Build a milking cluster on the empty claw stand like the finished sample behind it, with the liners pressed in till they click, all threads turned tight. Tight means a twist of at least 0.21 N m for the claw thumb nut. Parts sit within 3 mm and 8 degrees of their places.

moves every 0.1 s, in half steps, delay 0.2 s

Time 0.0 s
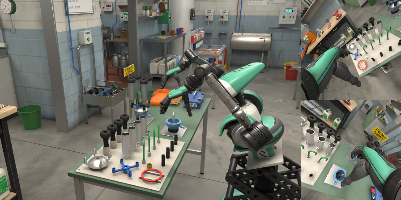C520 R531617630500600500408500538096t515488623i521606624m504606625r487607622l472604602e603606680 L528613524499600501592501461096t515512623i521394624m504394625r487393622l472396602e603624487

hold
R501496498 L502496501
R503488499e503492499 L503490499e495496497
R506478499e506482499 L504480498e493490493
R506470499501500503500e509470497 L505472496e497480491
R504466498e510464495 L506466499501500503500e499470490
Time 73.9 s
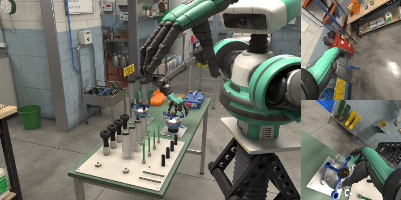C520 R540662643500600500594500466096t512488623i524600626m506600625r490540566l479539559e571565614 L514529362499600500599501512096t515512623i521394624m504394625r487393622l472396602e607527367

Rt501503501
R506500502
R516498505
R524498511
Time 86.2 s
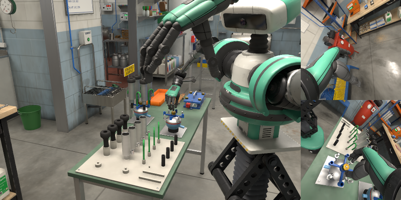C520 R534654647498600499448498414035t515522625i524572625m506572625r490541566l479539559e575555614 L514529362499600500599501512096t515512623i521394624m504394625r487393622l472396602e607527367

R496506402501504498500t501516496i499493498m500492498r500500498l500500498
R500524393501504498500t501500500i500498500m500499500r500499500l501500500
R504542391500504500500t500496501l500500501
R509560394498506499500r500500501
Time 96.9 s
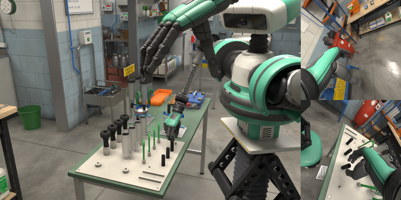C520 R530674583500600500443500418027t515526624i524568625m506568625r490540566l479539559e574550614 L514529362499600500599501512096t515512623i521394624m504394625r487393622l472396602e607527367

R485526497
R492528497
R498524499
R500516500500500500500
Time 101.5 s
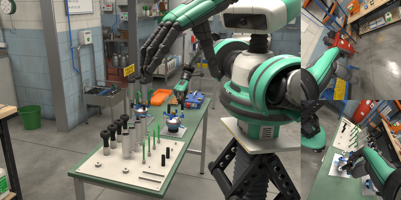C520 R548648654501600500442500418011t515534623i523559625m506560625r490542556l478541551e577549614 L514529362499600500599501512096t515512623i521394624m504394625r487393622l472396602e607527367

R500506500496500502500
R500508500497500501500
R502508501497500501500
R500510500
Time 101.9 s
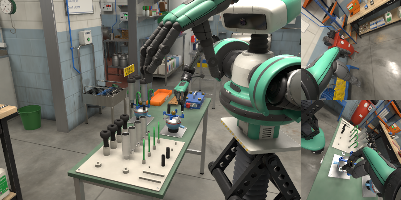C520 R548650654498600497442496418011t515534623i523559625m506560625r490542556l478541551e577553614 L514529362499600500599501512096t515512623i521394624m504394625r487393622l472396602e607527367

R498510499t500514496r500501499
R498510499
R498510499
R498510499
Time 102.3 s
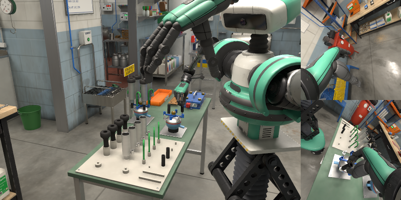C520 R548652654498600496442495418011t515534624i523559625m506560625r490542556l478541551e576556614 L514529362499600500599501512096t515512623i521394624m504394625r487393622l472396602e607527367

R500510500
R500510500t501512496i499494498m500494497
R500510500
R500510500m500495498
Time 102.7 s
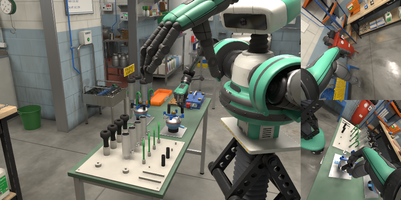C520 R548654654498600496442496418011t514534624i523559625m506560625r490543556l478541551e576558615 L514529362499600500599501512096t515512623i521394624m504394625r487393622l472396602e607527367

R500510500
R498510499t501513496m499494497
R498510499
R500508500
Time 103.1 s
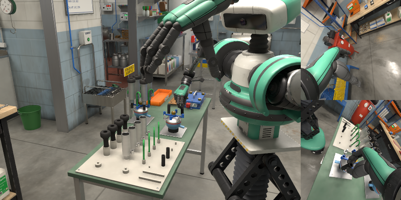C520 R548656654498600496442496418011t514533624i523559625m507560625r490543556l478541551e576560615 L514529362499600500599501512096t515512623i521394624m504394625r487393622l472396602e607527367

R502506501t502514495i499493497
R500500500
R498502499
hold
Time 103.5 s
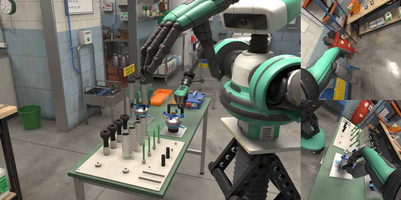C520 R549657654498600496442495418011t514534623i523559625m506560624r490543556l478541551e576561615 L514529362499600500599501512096t515512623i521394624m504394625r487393622l472396602e607527367

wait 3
Rt501511497i499494498m500495498
Rt500504499i500498499m500498499
R500500500t500499500i500501500m500501500
R500494500t500499500
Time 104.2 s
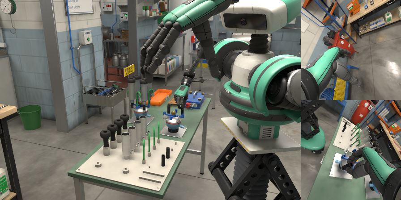C520 R548657654498600496442496418011t515533624i524559625m506560624r490543556l478541551e576561615 L514529362499600500599501512096t515512623i521394624m504394625r487393622l472396602e607527367

R500480500t500499500i500502500m500502500
R498462499t500498500i500503500m500502500
R496438495501498498500t500495500i500506500m500505500r500500501l500500501
R493422486m500505500r500500503
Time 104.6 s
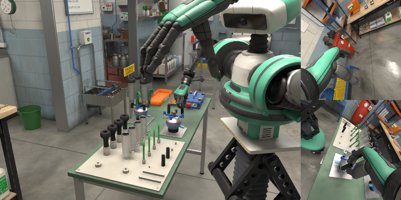C520 R548654654498600496442495418015t514531624i524561625m506562624r490543556l478541551e576559615 L514529362499600500599501512096t515512623i521394624m504394625r487393622l472396602e607527367

R474430455502504497500i500504501m500504501r500499503l500498505
R454456420504510493500t501498501r500498506l500499503
R444490395505512492500m500502501r500499504l501498504
R444516385504514493500i500501500r500500504l501498503
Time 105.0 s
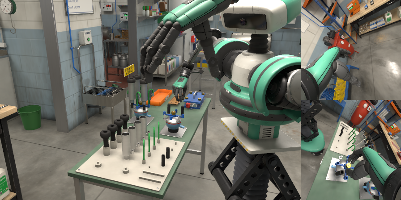C520 R545641647500600498441498419026t514527624i524567625m506567625r490542559l478540554e577543613 L514529362499600500599501512096t515512623i521394624m504394625r487393622l472396602e607527367

R447532383502514497500r500500502l501499503
R451538385501514498500r500500502
R455542385501516498500r500500502
R458542385503518499500l500500501
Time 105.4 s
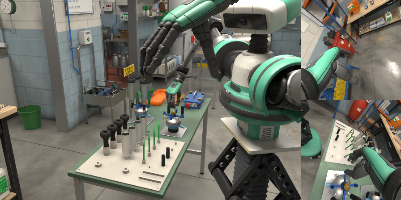C520 R533644624505600501434504425028t515525625i524568626m506568626r490541564l479538558e576529608 L514529362499600500599501512096t515512623i521394624m504394625r487393622l472396602e607527367

R462544382503518502500r500499501
R465546382503520502500
R469550382502522504500
R474552386501520506500
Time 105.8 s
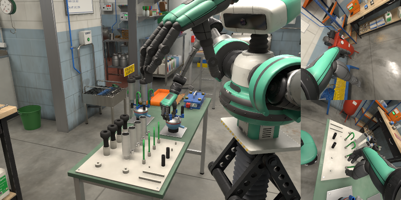C520 R525654599506600502425506434028t515525625i524568626m506568626r490540566l479539559e575529608 L514529362499600500599501512096t515512623i521394624m504394625r487393622l472396602e607527367

R482556391500512504500
R493560397497502505500
R507558416497490505500
R517552437498480506500
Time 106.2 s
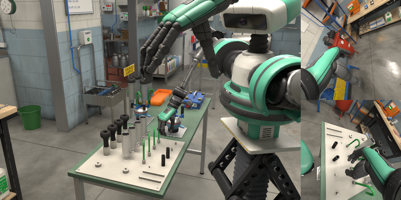C520 R521665575504600502418504444028t515525625i524568626m506568626r490540566l479539559e578544613 L514529362499600500599501512096t515512623i521394624m504394625r487393622l472396602e607527367

R518534469500484504500
R508512488
hold
R502500501498500499500
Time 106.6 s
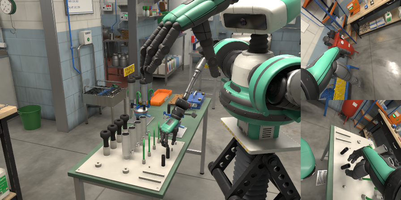C520 R523674564500600501424501436028t515525625i524568626m506568626r490540566l479539559e579560615 L514529362499600500599501512096t515512623i521394624m504394625r487393622l472396602e607527367

R502500501
hold
R498500499
R490506501
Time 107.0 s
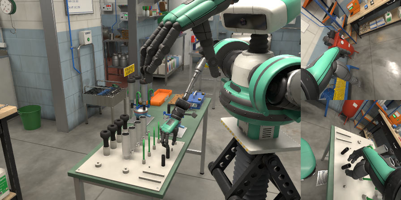C520 R523674564500600500424500435028t515525625i524568626m506568626r490540566l479539559e579560615 L514529362499600500599501512096t515512623i521394624m504394625r487393622l472396602e607527367

R483514501
R484522502
R493528500
R497524501
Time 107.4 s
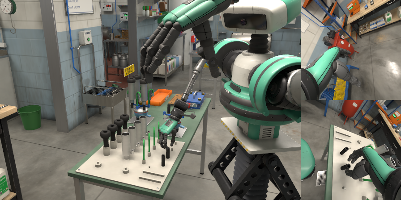C520 R521676564500600500424500436028t515525625i524568626m506568626r490540566l479539559e578561615 L514529362499600500599501512096t515512623i521394624m504394625r487393622l472396602e607527367

R500516500
R502508501
hold
R500500500
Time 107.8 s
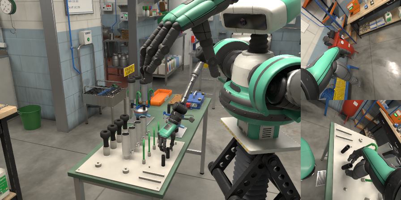C520 R521681564501600500424501435028t515525625i524568626m506568626r490540566l479539559e575565614 L514529362499600500599501512096t515512623i521394624m504394625r487393622l472396602e607527367

hold
hold
Rt500503500i500497500m500497500
Rt500506500i500494500m500494500
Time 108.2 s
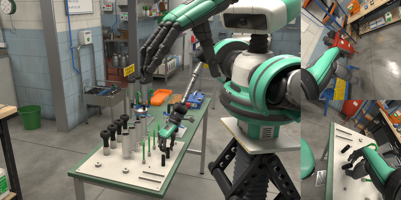C520 R521681565501600500424500436028t515525625i524568626m506568626r490540566l479539559e575565614 L514529362499600500599501512096t515512623i521394624m504394625r487393622l472396602e607527367

Rt500506500
Rt500505500i500494500m500494500
Rt500505499i499497499m500497499
Rt500502500i500498500m500498500
Rt500506498i500497499m500497499
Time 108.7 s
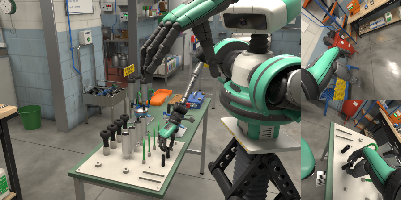C520 R521681565501600500424500436016t515532625i524562626m506562626r490540566l479539559e575565614 L514529362499600500599501512096t515512623i521394624m504394625r487393622l472396602e607527367

Rt501512496i499494498m500494497r500500497l500501498
R500498500t501514496i499493498m500494497l501500497
R500478500t501511496i499494498r500500497l501501497
R500454500500502500500t501512496r500500497l501501497
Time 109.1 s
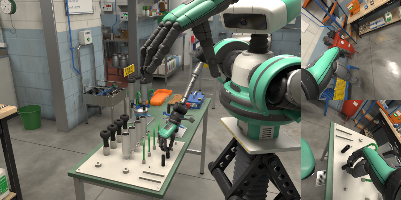C520 R521681565501600500424500436012t515534624i524560625m506560625r490540565l479539559e575565614 L514529362499600500599501512096t515512623i521394624m504394625r487393622l472396602e607527367

R501430506500506500500t501511497r500500497
R499410516500508500500r500500497l500500498
R497410548500510500500t500512496m500493497r500500497l500500498
R498426584501510498500t500511497l500500498
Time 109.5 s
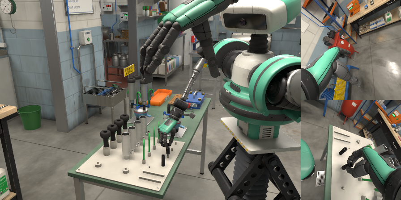C520 R521672565500600500422500437010t516535624i524559625m506561625r491540561l479540555e578558615 L514529362499600500599501512096t515512623i521394624m504394625r487393622l472396602e607527367

R497448612500510500500t500510497i499496499m500494498r499501498l500501498
R498464625500508500500t499509497m500495498
R498474628500506500500t499508497i499497499e486456484
R500478629501506498500t499507497i499498499m500496498r500501499l500501499
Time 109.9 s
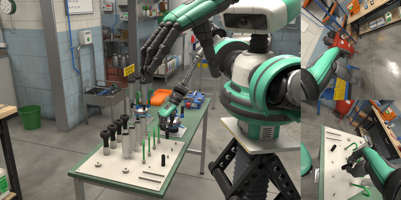C520 R520657580500600501418501443010t516534624i524559625m506561625r490540558l479540552e582539612 L514529362499600500599501512096t515512623i521394624m504394625r487393622l472396602e607527367

R500480629501508498500t500507498m500495498
R498482628500510500500t500509497i499497499m500494497r500502499
R499482626500510500500t501514495i499494498m500491496
R499484623501512498500t501515495
